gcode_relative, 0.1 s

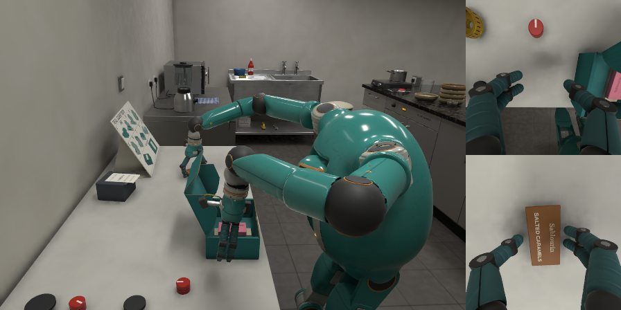R 555 -439 18, 9 -11 -99, -74 -67 1, 64, tips 0 -41 145, 12 40 147, -12 40 146. L 415 251 121, 15 0 -99, -2 -100 -1, 65, tips 0 42 145, 12 -41 147, -12 -40 146. Base. Camera 426 954 636, -4 -93 -36, -100 3 2

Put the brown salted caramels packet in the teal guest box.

T1 G91 G1 X0.0 Y0.0 Z0.0 A0.0 B0.0 C0.0 S64.6
